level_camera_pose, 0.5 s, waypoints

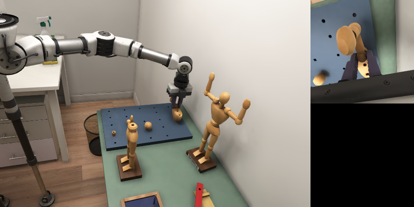R 173 609 845, 0 100 1, 96 0 29, 21. Base. Camera 1457, 7 58 81, 99 -11 0
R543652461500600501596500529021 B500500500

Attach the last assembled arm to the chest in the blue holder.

R543652461500600500596500529036
